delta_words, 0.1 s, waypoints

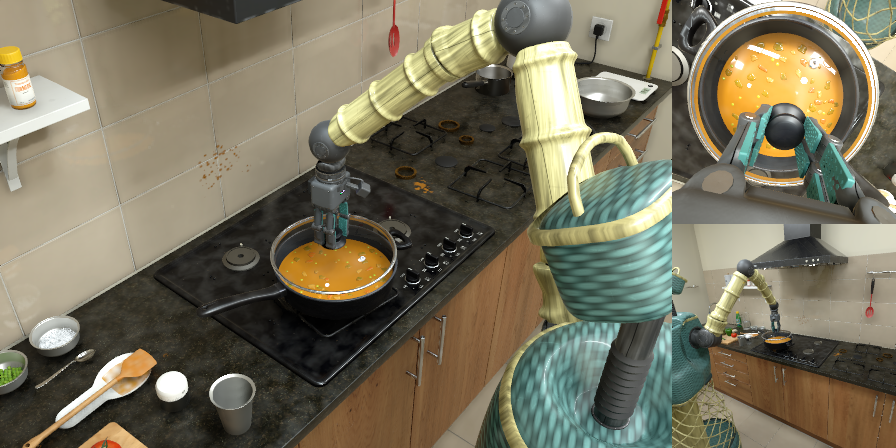R -21 901 1225, 0 100 1, -51 1 -86, 43. Base. Camera 1098, -1 58 81, 100 1 0

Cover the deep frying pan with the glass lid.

R right 4 down 1 away 6 tipaway 0 close 10 B500500500
